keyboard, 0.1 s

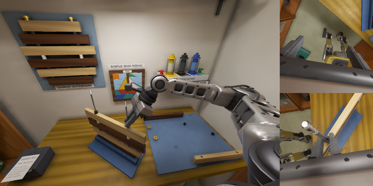R -52 305 300, -58 80 -15, -26 0 97, 16. L -340 133 38, 0 100 0, 85 0 53, 110. Base. Head -32 29. Camera 579, 0 48 88, 100 0 0

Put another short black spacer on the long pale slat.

R> f4 x16
